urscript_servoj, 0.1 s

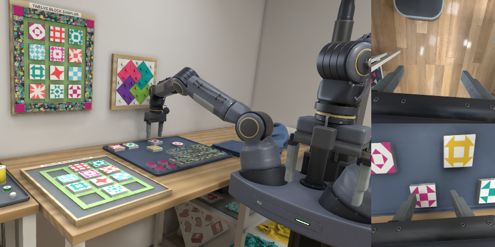R joints 77 48 -44 46 38 75 -19, 25 -798 55, 0 0 -100, 100 2 0, 64. L joints -16 15 1 100 -20 72 25, 414 162 229, 0 0 -100, 0 100 0, 110. Torso joints 501. Base. Camera 955 332 421, -70 -69 -19, -71 70 9
servoj([1.3417, 0.8436, -0.7750, 0.8046, 0.6549, 1.3128, -0.3276]) # right
rq_move(107) # right
servoj([-0.2836, 0.2634, 0.0231, 1.7456, -0.3551, 1.2623, 0.4372]) # left
rq_move(0) # left
set_torso([0.501])
set_base([0.000, 0.000, 0.0000])

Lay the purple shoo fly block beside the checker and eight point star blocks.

servoj([1.4228, 0.9032, -0.7526, 0.6966, 0.6766, 1.3399, -0.3318]) # right
set_base([0.000, 0.000, 0.0001])
